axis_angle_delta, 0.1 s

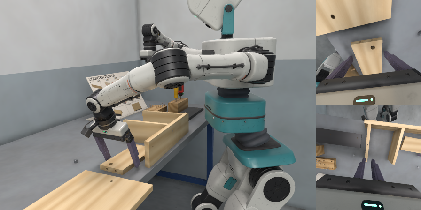R 359 -290 246, 0 0 -100, 50 86 0, 22. L 486 117 23, -20 -32 -93, 85 -53 0, 124. Base. Camera 387 1010 420, -4 -98 -21, -100 5 -3

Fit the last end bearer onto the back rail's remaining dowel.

right position: 0.1 0.0 0.1
left position: 0.0 -0.1 -0.5; rotation: -0.51 -0.84 0.18 0.1
base: 0.0 0.0 0.0
